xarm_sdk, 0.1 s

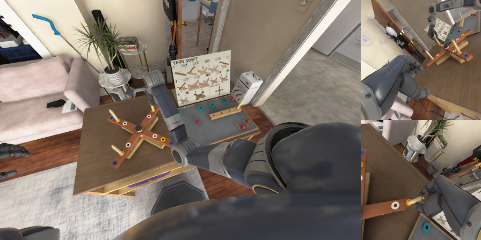R 601 -14 158, -4 1 -100, 98 17 -4, 8, tips 15 30 125, 16 60 126, 7 45 63, -10 42 56, -22 42 51. L 382 473 244, 26 -31 -91, -58 70 -41, 56, tips 15 -11 125, 21 -82 126, 4 -82 125, -13 -83 122, -27 -84 109. Base. Head -19 56. Camera 101 -20 670, 53 -18 -83, -32 -95 0
right.set_servo_cartesian([600.8, -14.0, 158.1, -177.6, -0.8, 99.7])
right.set_gripper_position(68)
right.move_thumb(14.8, 29.7, 124.6)
right.move_index(15.6, 60.1, 125.9)
right.move_middle(6.8, 44.7, 62.9)
right.move_ring(-9.8, 42.1, 56.4)
right.move_little(-21.9, 41.6, 51.1)
left.set_servo_cartesian([381.8, 472.6, 244.3, -155.8, 0.2, -140.3])
left.set_gripper_position(498)
left.move_thumb(15.0, -11.0, 124.7)
left.move_index(21.1, -82.4, 125.7)
left.move_middle(4.2, -82.1, 125.2)
left.move_ring(-12.6, -82.8, 121.8)
left.move_little(-27.0, -84.3, 109.0)
base.move(0.0, 0.0, 0.0)
head.move(-18.8, 55.9)

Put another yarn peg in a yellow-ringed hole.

right.set_servo_cartesian([600.9, -14.0, 158.1, -177.6, -0.8, 99.7])
right.set_gripper_position(138)
right.move_thumb(14.8, 24.7, 124.5)
right.move_index(14.8, 68.0, 125.9)
right.move_middle(6.8, 41.7, 67.0)
right.move_ring(-9.8, 41.1, 58.4)
right.move_little(-21.8, 40.6, 55.1)
left.set_servo_cartesian([381.8, 472.7, 244.2, -155.8, 0.2, -140.3])
left.move_thumb(14.9, -11.1, 124.7)
left.move_index(21.1, -82.7, 125.6)
left.move_ring(-12.6, -83.0, 121.8)
left.move_little(-27.0, -84.5, 109.0)
base.move(0.0, 0.1, 0.0)
head.move(-18.7, 55.8)
